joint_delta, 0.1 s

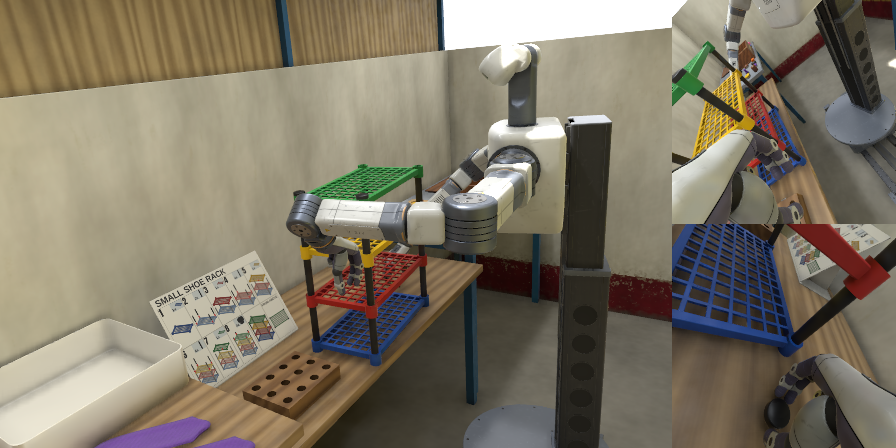R joints 49 60 -91 84 98 -18 -38, 495 -311 27, 0 0 -100, 70 72 0, 36, tips 15 20 125, 24 71 125, 6 71 125, -9 40 66, -22 39 60. L joints 89 82 -87 87 127 -96 -95, 421 449 361, 0 0 -100, 23 97 0, 34, tips 15 -22 124, 24 -71 125, 6 -71 125, -10 -41 66, -21 -39 59. Torso joints 707. Base. Camera 50 1474 848, 33 -89 -30, -94 -32 -10

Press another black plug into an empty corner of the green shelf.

R500500500500499500501491t500505500i500495500m500495500r500500500l500500500 Lt500500500m500499500r500500500l500500500 B500500500
